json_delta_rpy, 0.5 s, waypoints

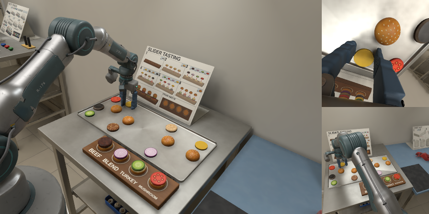R 697 -194 21, 3 9 -100, 35 93 10, 48. Base. Camera -321 -434 648, 85 4 -52, 8 -99 6

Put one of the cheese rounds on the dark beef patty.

{"arm": {"position": {"x": -77.0, "y": 7.3, "z": 51.2}, "rotation": {"roll": 0.0, "pitch": -0.1, "yaw": 0.0}, "grip": 0.46}, "base": {"forward": 0.2, "left": 0.2, "turn_left": 0.0}}
